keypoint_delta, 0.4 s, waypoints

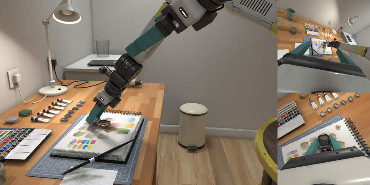R -174 391 910, -53 81 25, 42 0 91, 47. L 20 45 529, -58 50 64, 50 -40 77, 110. Camera 445, 0 30 95, 100 0 0

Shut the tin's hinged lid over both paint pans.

R517511493476476519473476509 L500500500500500501500500501
